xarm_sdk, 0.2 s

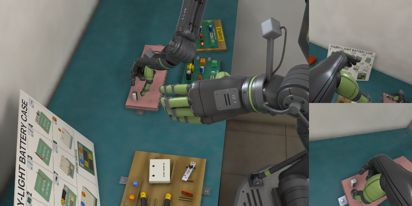R 584 -151 65, 38 23 -90, 51 -86 0, 26, tips 15 18 125, 15 75 126, 7 44 74, -10 40 66, -22 39 59. L 467 283 462, 22 -81 -55, -96 -27 1, 96, tips 15 12 123, 21 -106 124, 4 -106 125, -13 -107 122, -28 -104 102. Base. Camera 552 880 1022, -1 -71 -71, -100 7 -5
right.set_servo_cartesian([584.3, -151.4, 64.7, -179.9, -26.4, 30.4])
right.set_gripper_position(230)
right.move_thumb(15.4, 18.2, 124.7)
right.move_index(15.4, 74.6, 125.8)
right.move_middle(6.6, 43.7, 73.9)
right.move_ring(-9.8, 40.0, 65.8)
right.move_little(-21.6, 39.4, 59.5)
left.set_servo_cartesian([466.8, 282.8, 462.3, 178.9, -56.8, -73.5])
left.set_gripper_position(850)
left.move_thumb(15.0, 12.0, 123.1)
left.move_index(21.1, -105.6, 124.2)
left.move_middle(4.0, -106.2, 125.3)
left.move_ring(-12.6, -106.9, 121.5)
left.move_little(-28.1, -104.4, 102.2)
base.move(0.0, 0.0, 0.0)

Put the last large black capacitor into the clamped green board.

right.set_servo_cartesian([592.3, -151.2, 62.0, -180.1, -29.5, 29.9])
right.set_gripper_position(232)
right.move_thumb(14.8, 18.0, 124.5)
right.move_index(15.4, 74.4, 125.7)
right.move_middle(6.6, 43.7, 73.6)
right.move_ring(-9.8, 40.0, 65.9)
right.move_little(-21.4, 39.4, 59.6)
left.set_servo_cartesian([466.8, 282.7, 462.4, 178.9, -56.7, -73.5])
base.move(0.1, 0.0, 0.0)
